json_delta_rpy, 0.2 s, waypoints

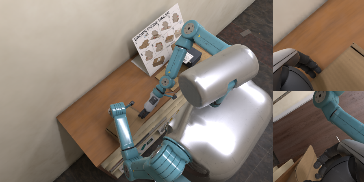R 313 46 127, 28 32 -90, -14 94 30, 31, tips 23 27 125, 21 76 126, 4 72 126. L 417 150 72, -30 -2 -95, -95 -5 30, 68, tips 15 -5 124, 21 -88 126, 4 -88 126. Base. Camera 1 367 1223, 35 -32 -88, -75 -66 -6

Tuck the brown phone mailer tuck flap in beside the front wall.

{"right": {"position": {"x": -0.1, "y": 0.1, "z": -0.1}, "rotation": {"roll": 0.0, "pitch": -0.1, "yaw": 0.1}, "grip": 0.43, "thumb": {"thumb_x": 46.0, "thumb_y": 50.0, "thumb_z": -30.0}, "index": {"index_x": 4.0, "index_y": 57.0, "index_z": -19.0}, "middle": {"middle_x": 0.0, "middle_y": 64.0, "middle_z": -9.0}}, "left": {"position": {"x": -0.1, "y": 0.0, "z": -0.4}, "rotation": {"roll": 0.0, "pitch": -0.1, "yaw": 0.0}, "thumb": {"thumb_x": -1.0, "thumb_y": 0.0, "thumb_z": 0.0}, "index": {"index_x": 0.0, "index_y": -0.4, "index_z": -0.7}, "middle": {"middle_x": 0.0, "middle_y": 0.1, "middle_z": -0.5}}, "base": {"forward": 0.0, "left": 0.1, "turn_left": 0.0}}
